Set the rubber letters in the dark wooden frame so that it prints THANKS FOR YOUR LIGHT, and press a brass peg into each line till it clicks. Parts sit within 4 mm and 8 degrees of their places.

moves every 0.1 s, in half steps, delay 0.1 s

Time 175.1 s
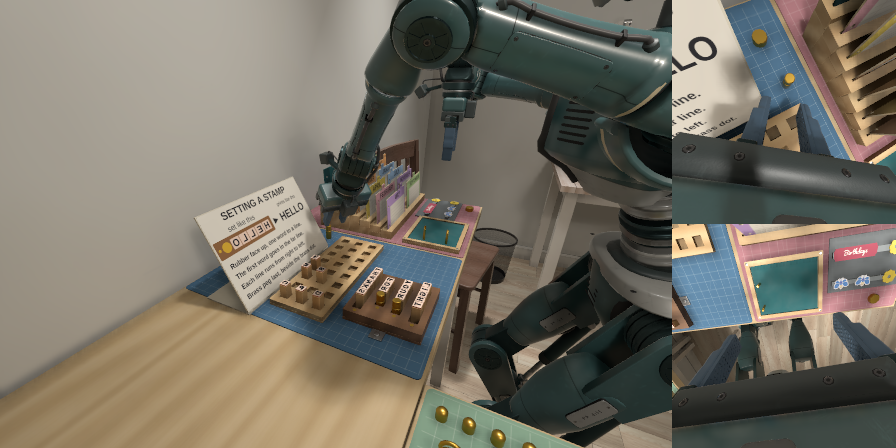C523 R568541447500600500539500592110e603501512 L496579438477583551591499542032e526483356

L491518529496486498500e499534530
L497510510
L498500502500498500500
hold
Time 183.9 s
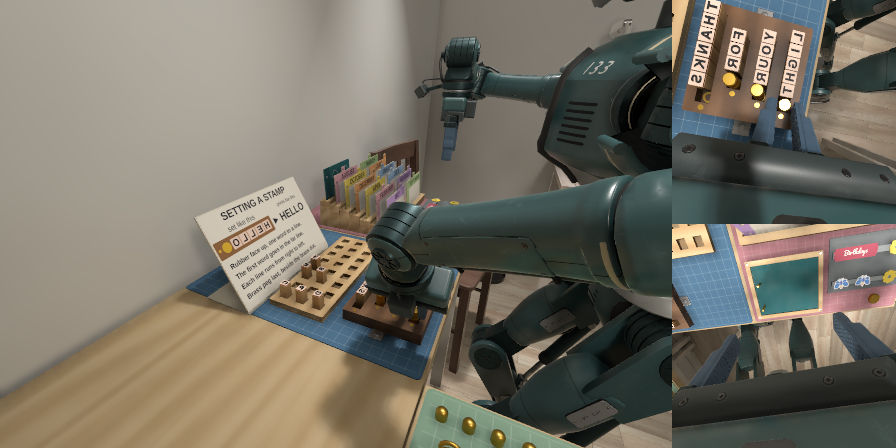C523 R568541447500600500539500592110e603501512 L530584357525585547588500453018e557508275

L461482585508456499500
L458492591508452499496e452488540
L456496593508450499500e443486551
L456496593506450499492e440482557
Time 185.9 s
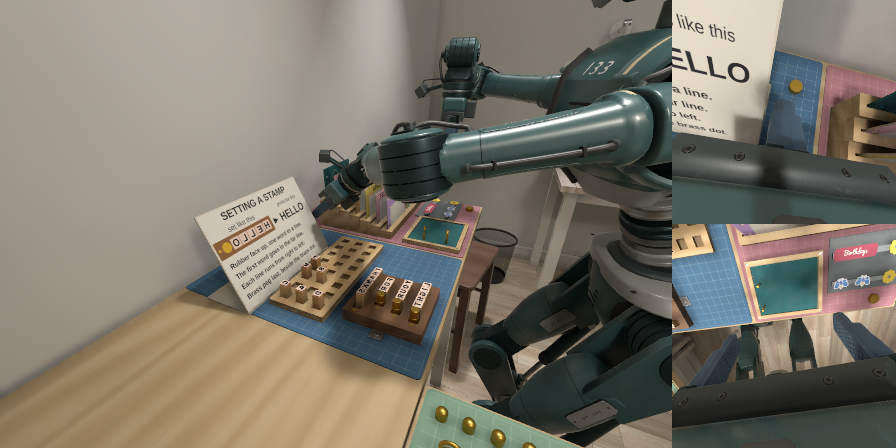C523 R568541447500600500539500592110e603501512 L484578444438571533547500588000e524523353

hold
hold
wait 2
L498502496
L495502492
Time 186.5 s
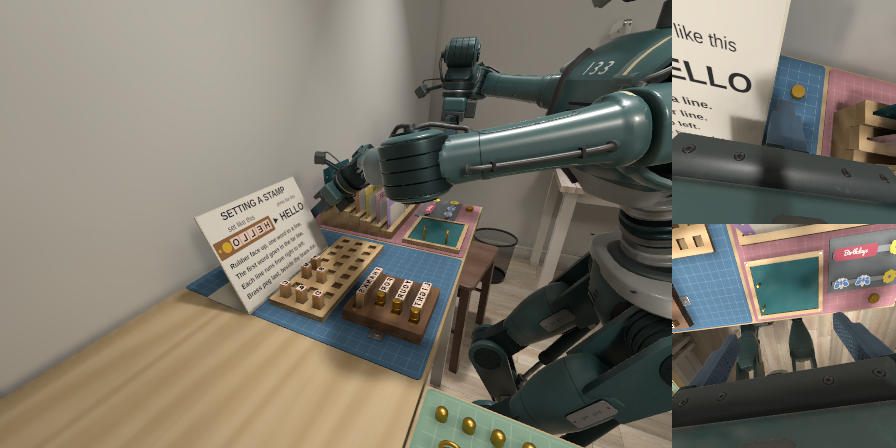C523 R568541447500600500539500592110e603501512 L482579444437571533547501588000e524524353

L495500491
L495500491
L495498491
L493500489
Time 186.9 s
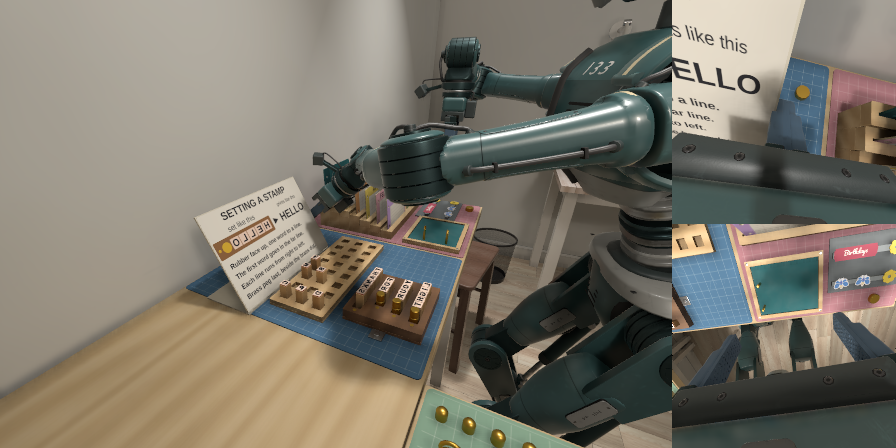C523 R568541447500600500539500592110e603501512 L481579442437571533547501588000e524524351

L493500489
L493500489
hold
hold
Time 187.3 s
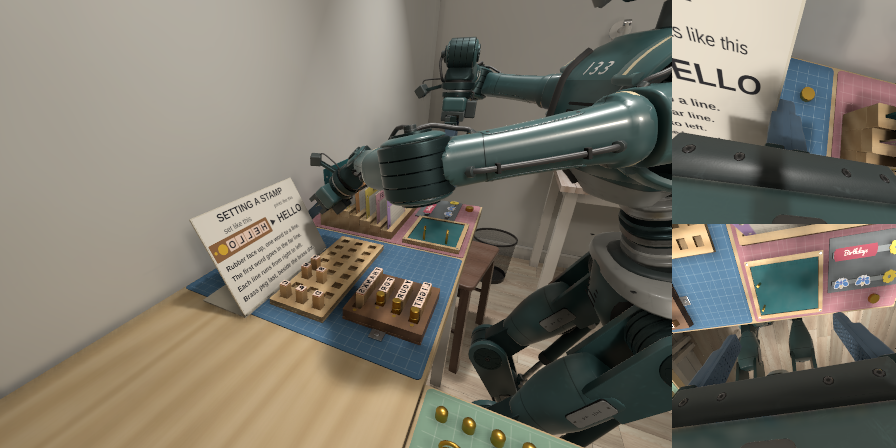C523 R568541447500600500539500592110e603501512 L480579440437571533547501588000e523523349

hold
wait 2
L502500500
hold
hold
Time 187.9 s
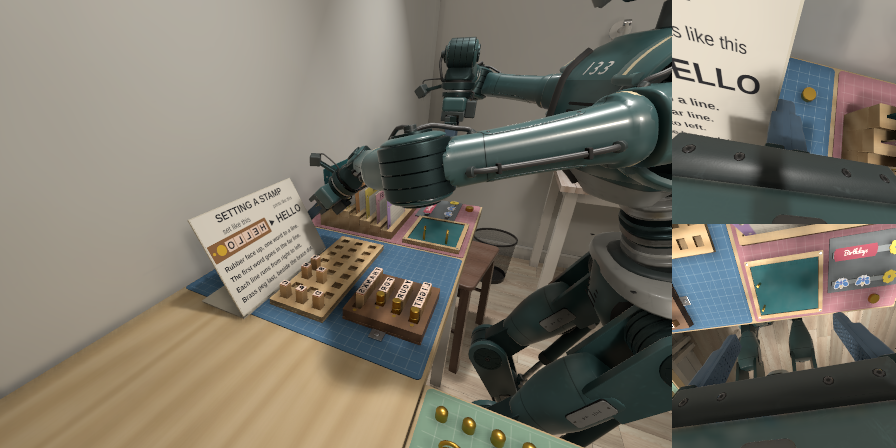C523 R568541447500600500539500592110e603501512 L480579440438571533547501588000e523523349

hold
L495500492
L490500481
L485500474e497492474
L483500470e497490472
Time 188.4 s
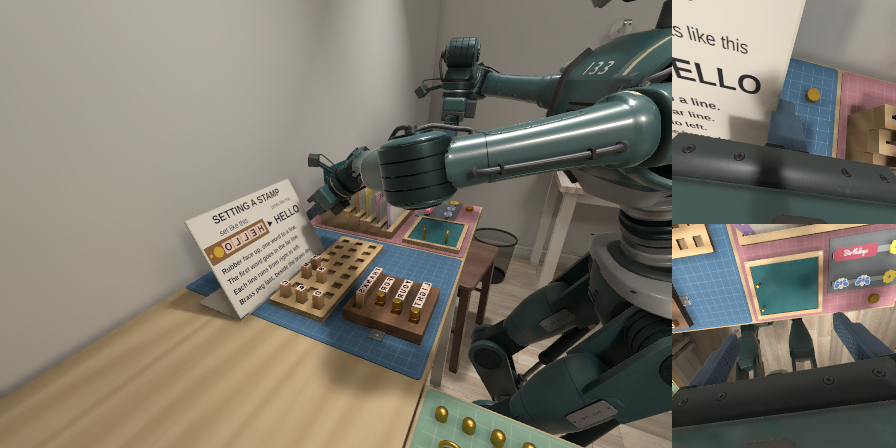C523 R568541447500600500539500592110e603501512 L479579437438571533547501588000e523523347

L482500468e497492472
L482502468
L482500468
L482500468
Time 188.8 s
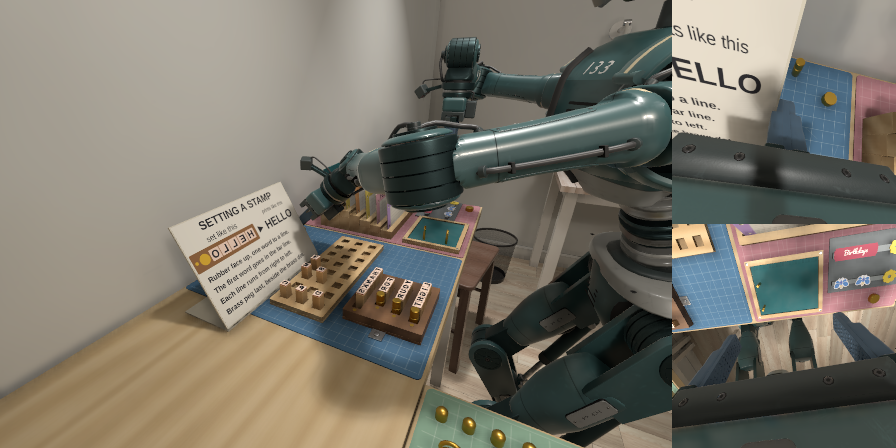C523 R568541447500600500539500592110e603501512 L475579430438571533547501588000e522522341

L482500468
L485500470
L482500468
L483500470
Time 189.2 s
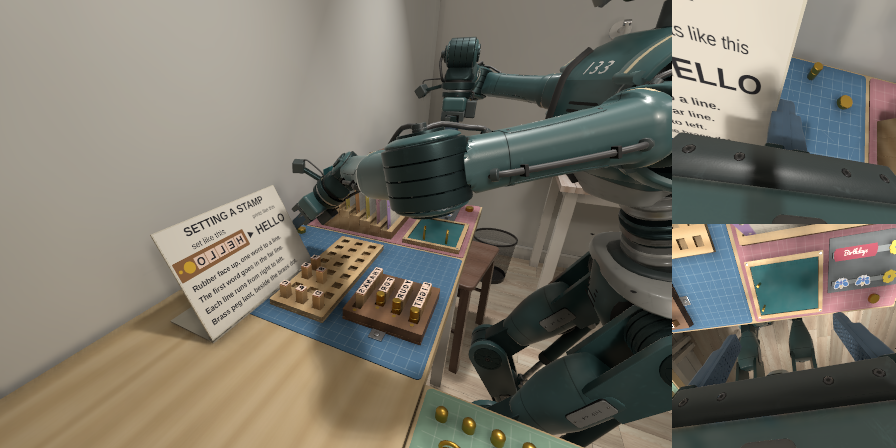C523 R568541447500600500539500592110e603501512 L472579424438571533547501588000e523521335

L485500472
L490500479
L500500500
L513500523500500500510
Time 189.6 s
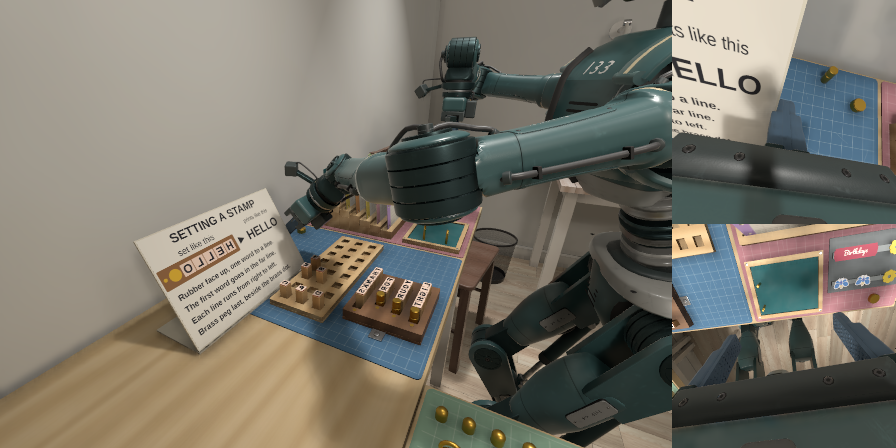C523 R568541447500600500539500592110e603501512 L469579419438571533547501588000e523521331

L521500540e498500532
L523500546500500500524e498500536
L523500546e498502540
L523500542500500500516e500504536
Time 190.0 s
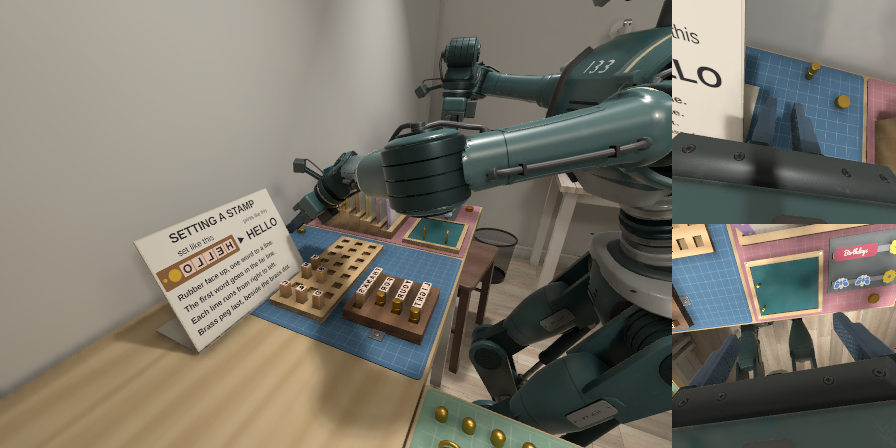C523 R568541447500600500539500592110e603500512 L473579427438571533547501588023e522521336

L520500538e502504532
L518500532e501504530
L512500519
hold
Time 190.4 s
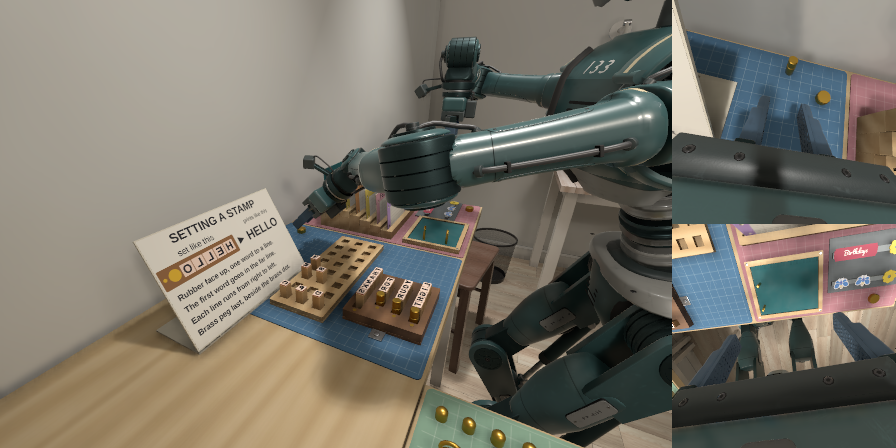C523 R568541447500600500539500592110e603500512 L477579434438571533547501588034e523522344

hold
hold
L479500512
L455500527
L434500540
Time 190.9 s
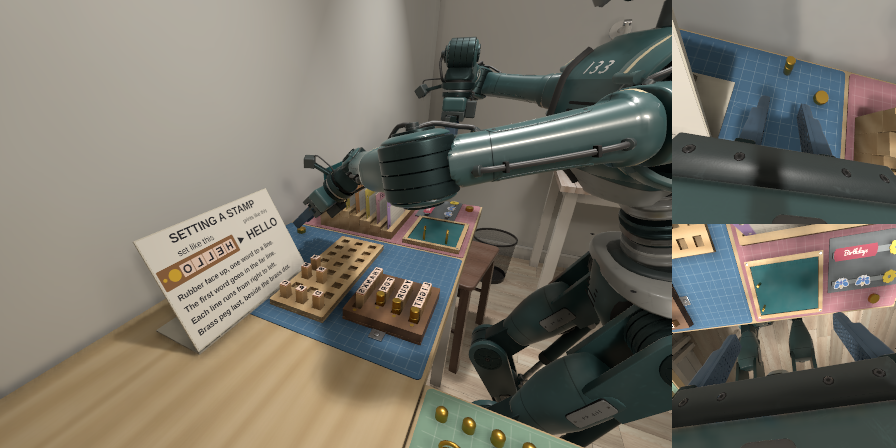C523 R568541447500600500539500592110e603500512 L476579435438571533547501588034e523522345

L425502545
L434512538
L455520525
L477516513
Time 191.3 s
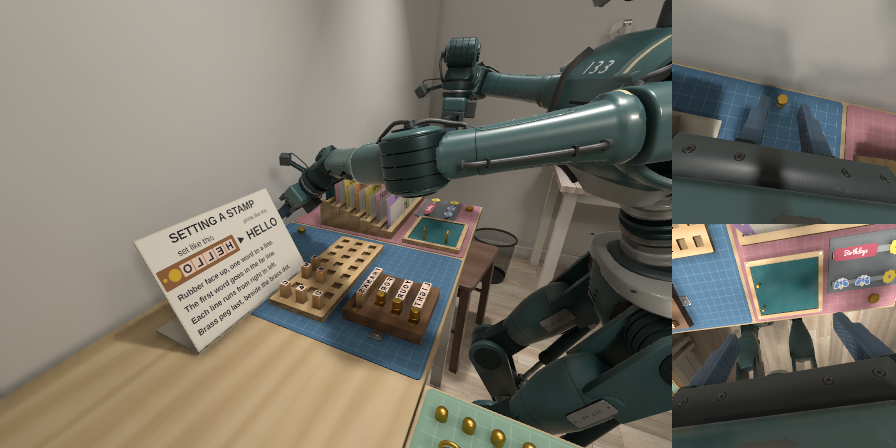C523 R568541447500600500539500592110e603500512 L461580444438571533547501588034e525523359

hold
L498500500
hold
L500502500
L500516500
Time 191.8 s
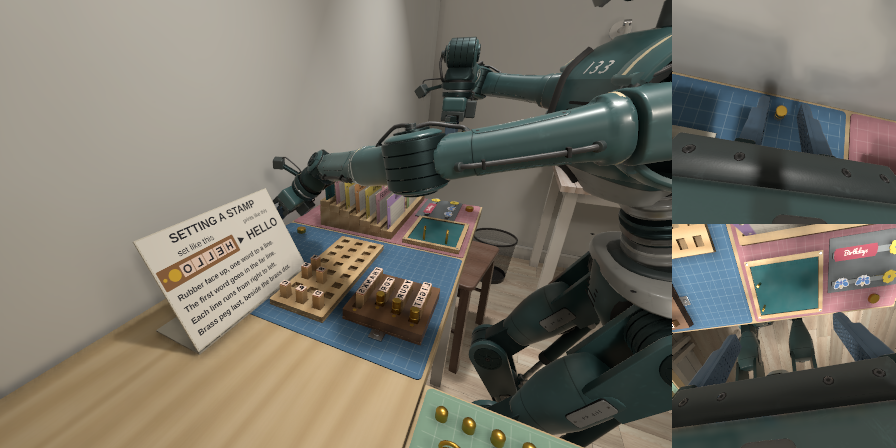C523 R568541447500600500539500592110e603500512 L458581445437571533547501588034e526525363

L500532500500500500497
L500536498
L502530500500500500493
L500518500
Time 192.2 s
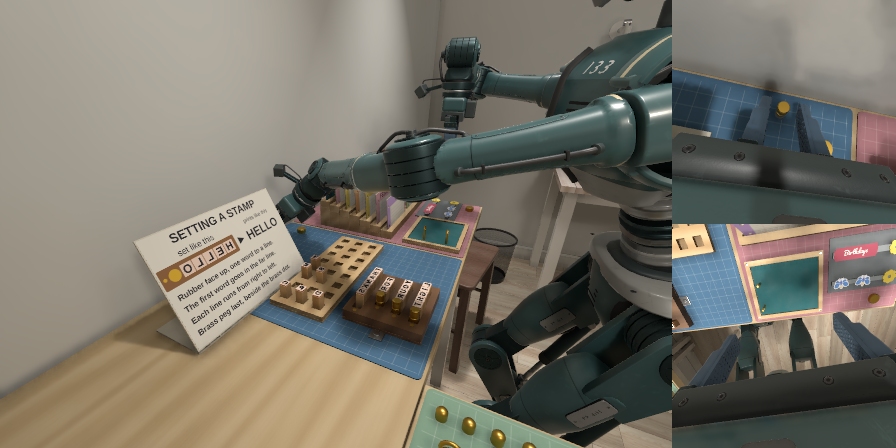C523 R568541447500600500539500592110e603500512 L458587445438571533547501588031e527527364

L500510500500500500476
hold
hold
hold
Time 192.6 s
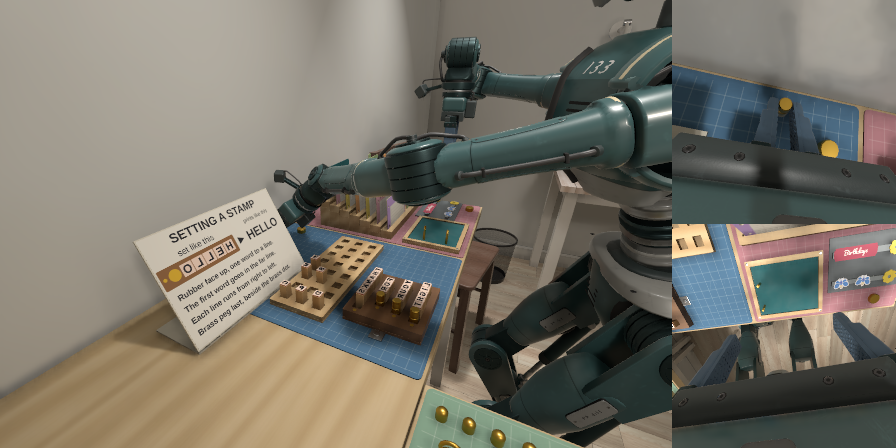C523 R568541447500600500539500592110e603500512 L458589445437571533547501588014e528529365

L502496500
L504478498
L508456495
L528448483500504500500e477466452
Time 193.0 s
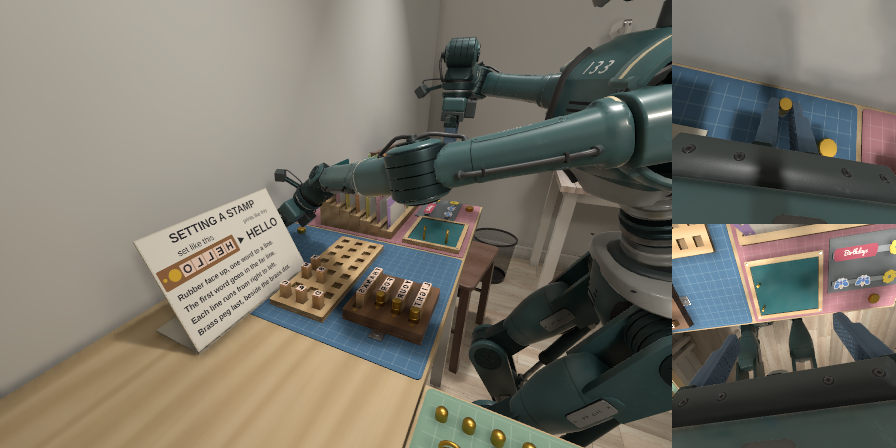C523 R568541447500600500539500592110e603501512 L459588445438571533547501588014e528528363

L555452472500508500500
L576464457500510500500
L587474450500512500500
L586478444500512500500
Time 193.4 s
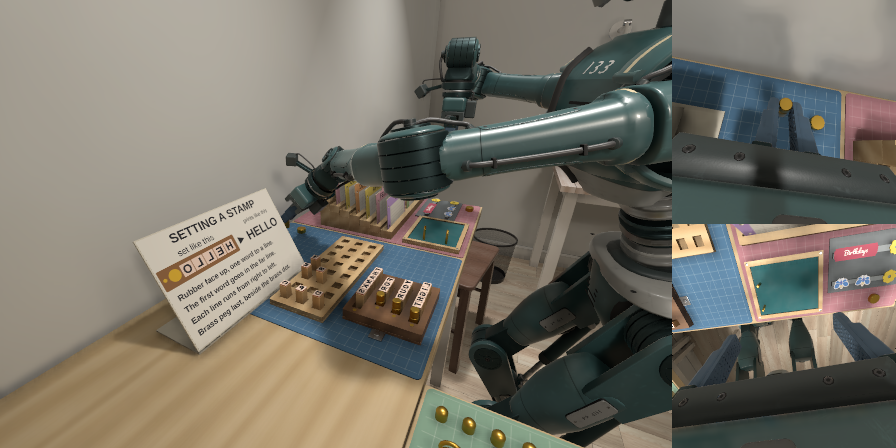C523 R568541447500600500539500592110e603501512 L469578440439571536551501586014e523522350

L581480437500516500500e498482410
L568486424500536500500e507476384
L556494409498556498500e521470361
L543502401498566498500e533458361
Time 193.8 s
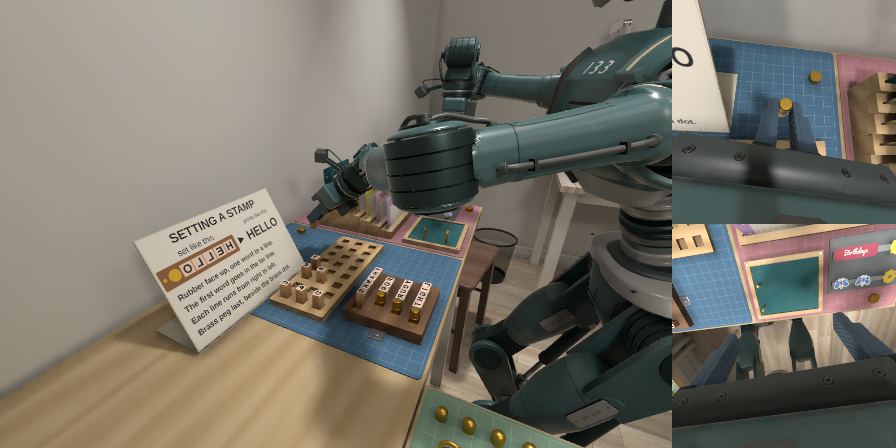C523 R568541447500600500539500592110e603501512 L486574426445570545564501577014e523518328

L535502401500566498500e537438383
L525500419502554500500e533442418
L515500438502540500500
L512502448500534500500
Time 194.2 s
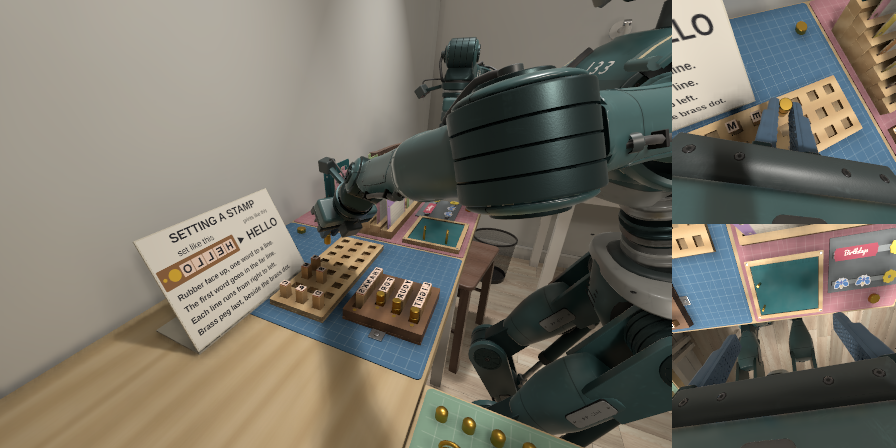C523 R568541447500600500539500592110e603500512 L494574406470571564591500542014e530508304

L512502448500532500500
L514500444500536502500e535526450
L517502438500540500500e539544449
L521500433500544500500e537540456
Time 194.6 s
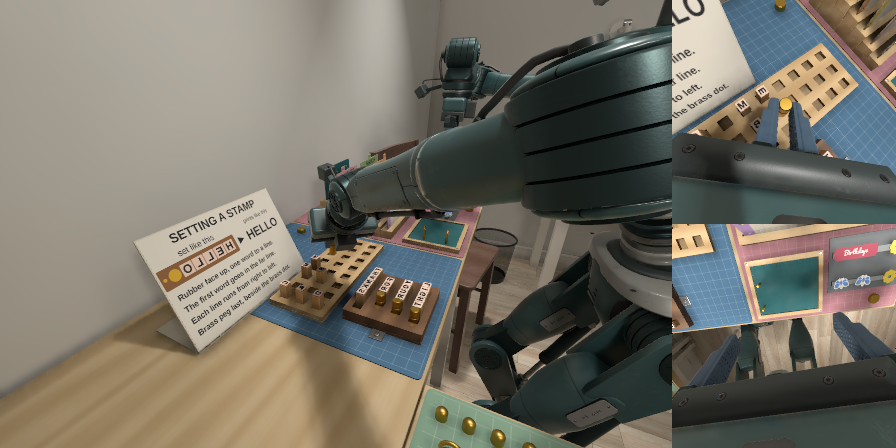C523 R568541447500600500539500592110e603500512 L497574395487571569598501518014e536507295

L523500421502552500500
L528502408502562502500
L530506406502564502500
L528516412500562500500
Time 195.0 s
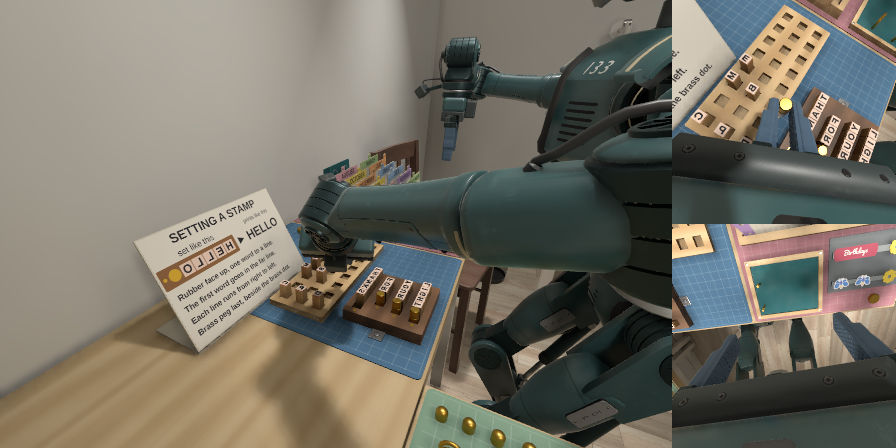C523 R568541447500600500539500592110e603501512 L502575378513571569598500481014e543513287

L520532445500542500500
L512546485
L508538503498504500500
L502516504
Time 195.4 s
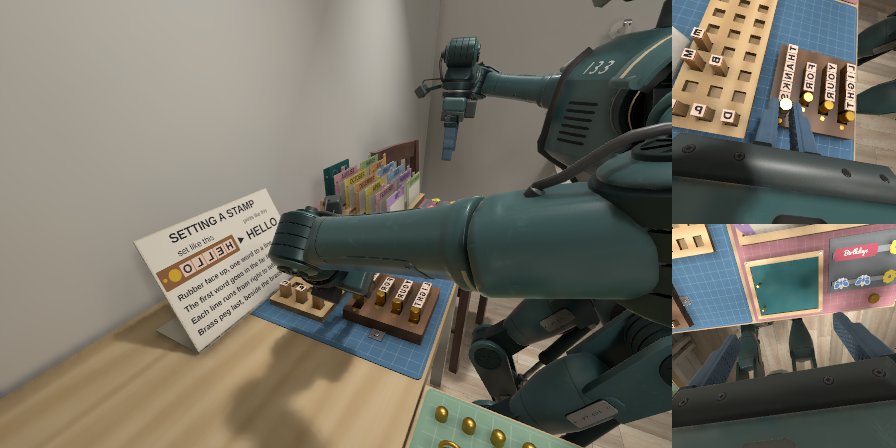C523 R568541447500600500539500592110e603501512 L507581366533570563588500453014e543516287

hold
hold
hold
L500504502
L500506504
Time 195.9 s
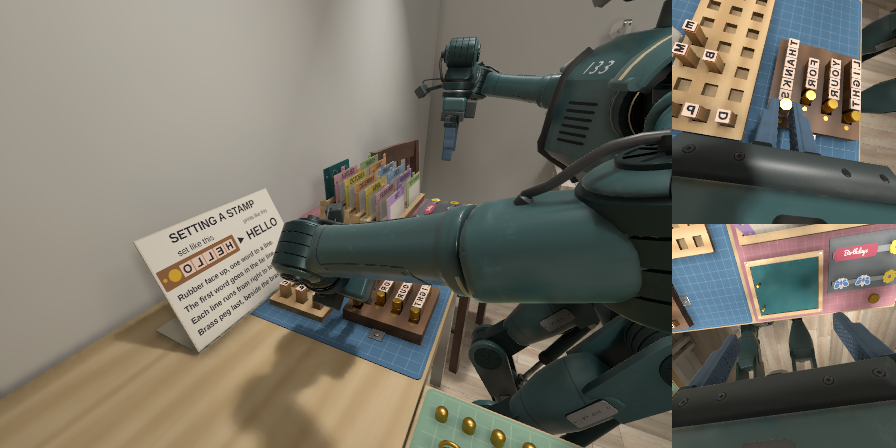C523 R568541447500600500539500592110e603501512 L507583367533571562588500453014e543516287

L500506502
L500506500
L500506500
L500506500
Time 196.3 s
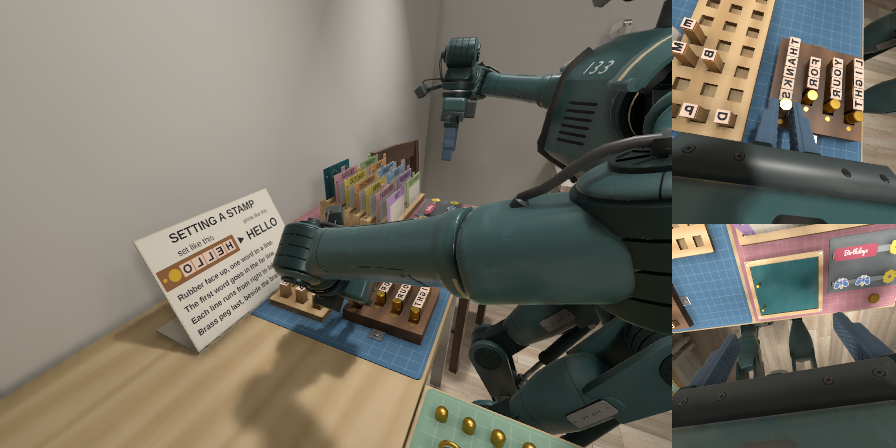C523 R568541447500600500539500592110e603501512 L507584367533571562588500453014e542517288

L500508500
L500510500
L498512500
L500510500
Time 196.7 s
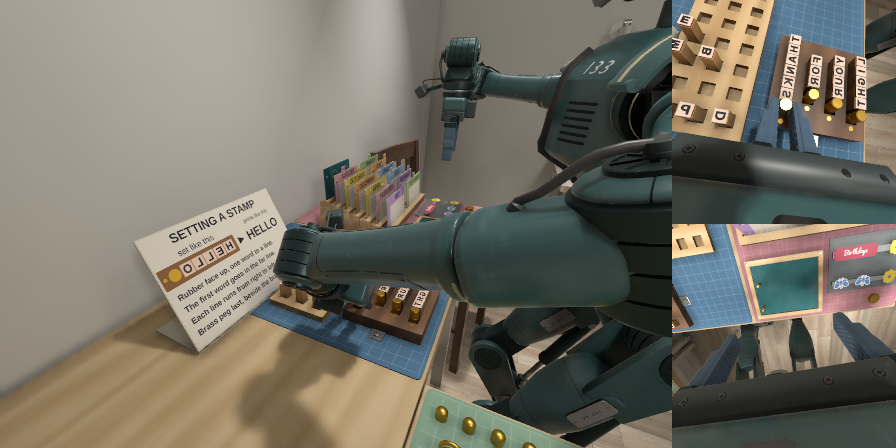C523 R568541447500600500539500592110e603501512 L508585367533571562588500453014e542517288

L500500500
hold
hold
hold
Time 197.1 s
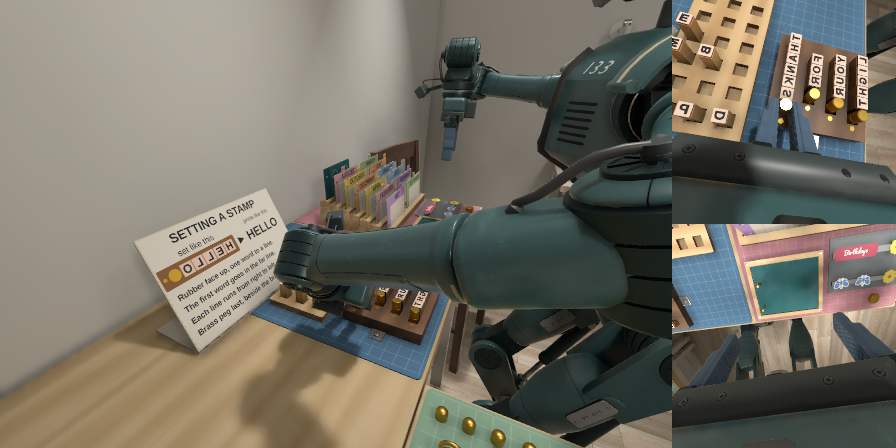C523 R568541447500600500539500592110e603501512 L508586367533571562588500453014e542517288

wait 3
L498502498
L498506498
L498512498
L498516498
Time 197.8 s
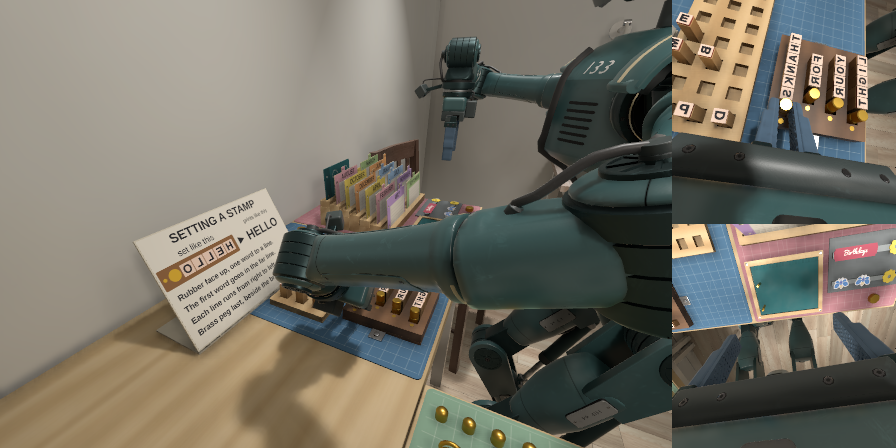C523 R568541447500600500539500592110e603501512 L507586367534570563588500453014e542518288

L498518498
L498520498
L498520498
L498524498
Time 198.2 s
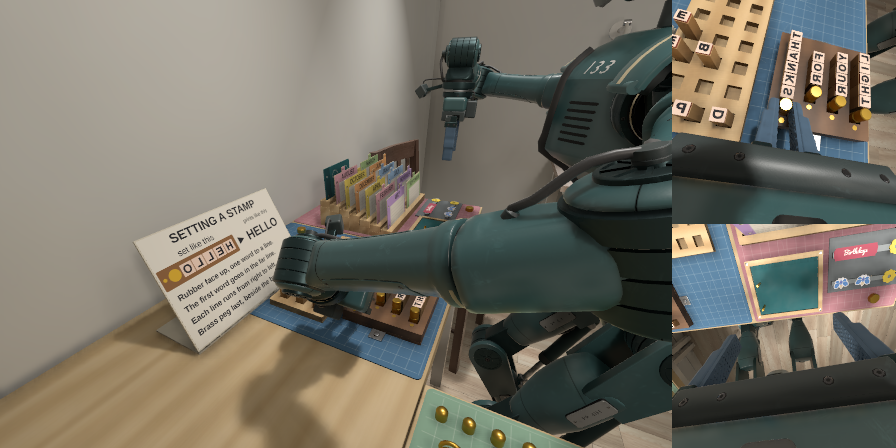C523 R568541447500600500539500592110e603501512 L507587367534570563588500452014e542518289

hold
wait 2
L498522498
L498526498
L498530498
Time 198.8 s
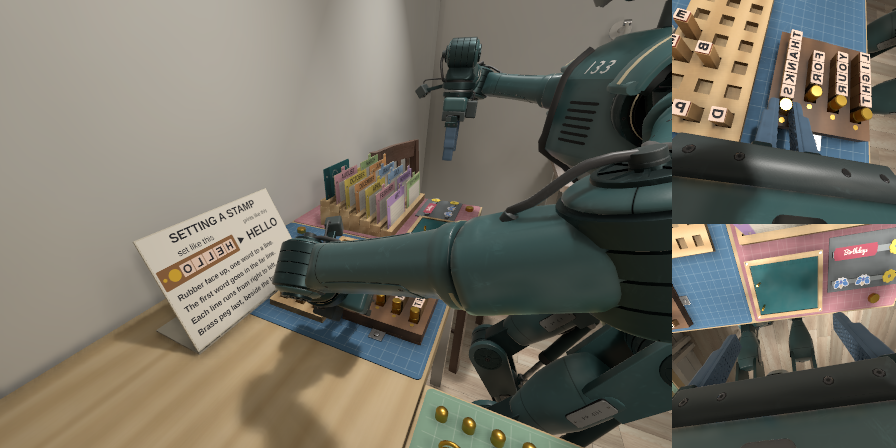C523 R568541447500600500539500592110e603501512 L507587367534569563588500452014e542519289

L498532498
L498532498
hold
hold
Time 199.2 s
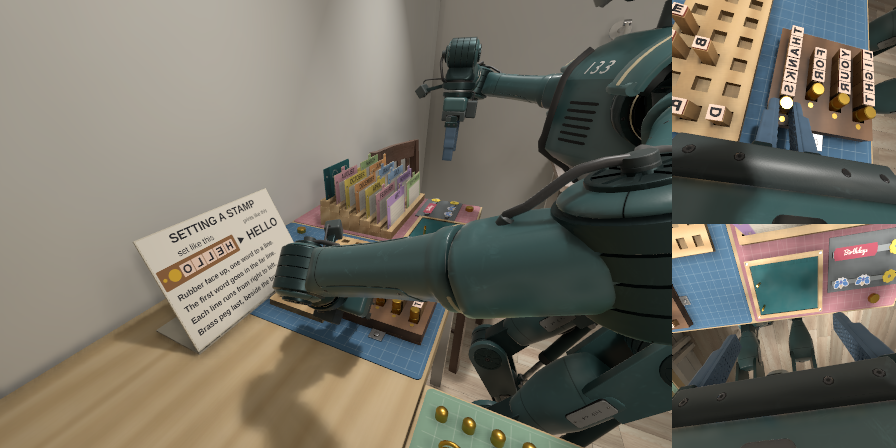C523 R568541447500600500539500592110e603501512 L508589367535569563588500452013e541519290

hold
L498512498
L498504498
L498502498
L498502500498498502510
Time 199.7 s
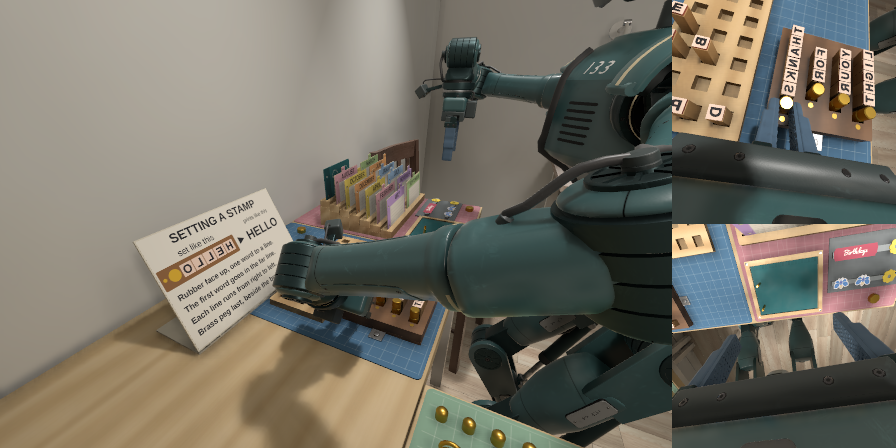C523 R568541447500600500539500592110e603501512 L507589367534570562588499452013e542519289

L498502500500500502509
hold
L502502498500500500500
L502498498
